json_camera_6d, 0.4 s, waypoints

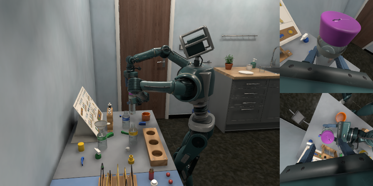R -72 -54 1601, -1 95 32, 77 21 -61, 75. L -69 76 1655, -52 21 83, 81 -19 56, 54. Base. Camera 753, 1 -94 -33
{"right": {"position": [-0.072, -0.054, 1.601], "rotation": [0.644, -0.244, 0.725, 0.765, 0.212, -0.608], "gripper": 0.075}, "left": {"position": [-0.069, 0.076, 1.655], "rotation": [-0.278, -0.958, 0.071, 0.807, -0.193, 0.558], "gripper": 0.054}, "base": [0.000, 0.000, 0.000]}

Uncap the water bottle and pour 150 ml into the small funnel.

{"right": {"position": [-0.064, -0.045, 1.604], "rotation": [0.499, -0.278, 0.821, 0.866, 0.175, -0.468], "gripper": 0.075}, "left": {"position": [-0.069, 0.075, 1.654], "rotation": [-0.277, -0.958, 0.070, 0.807, -0.193, 0.558], "gripper": 0.045}, "base": [0.000, 0.000, 0.000]}
